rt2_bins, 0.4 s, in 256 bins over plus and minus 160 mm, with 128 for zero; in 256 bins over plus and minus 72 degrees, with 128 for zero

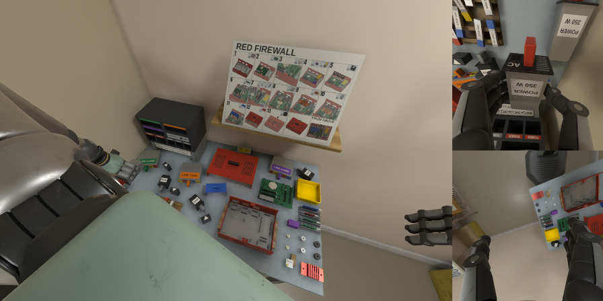R 384 -271 1329, 0 0 -100, 0 100 0, 126, tips 0 -75 145, 23 74 147, 0 74 147, -23 74 147. L 211 662 1001, 27 5 -96, -25 97 -1, 49, tips 0 31 144, 23 -35 147, 0 -35 147, -23 -36 147. Base. Camera 117 45 1653, 53 36 -76, 56 -83 0

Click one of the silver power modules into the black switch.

0 128 129 128 128 128 128 0 128 128 128 128 128 128 128 128 128 128 128 128 189 167 133 128 128 130 186 128 128 128 128 128 128 128 128 128 128 128 128 128 128 128
